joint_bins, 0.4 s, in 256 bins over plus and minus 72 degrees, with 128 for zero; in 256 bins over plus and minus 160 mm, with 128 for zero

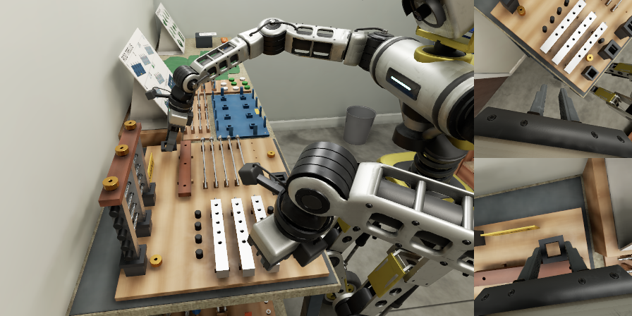R joints 96 28 -116 59 -82 55 28, 648 -235 923, 35 2 -94, 6 -100 0, 45. L joints 98 69 -91 104 -76 81 -28, 442 288 1020, 10 -28 -95, -89 -45 4, 24. Torso joints 421. Base. Camera 538 584 1419, -10 -82 -57, -99 12 -1

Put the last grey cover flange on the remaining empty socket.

136 131 128 161 122 126 128 82 128 128 128 128 128 128 128 56 128 128 128 128
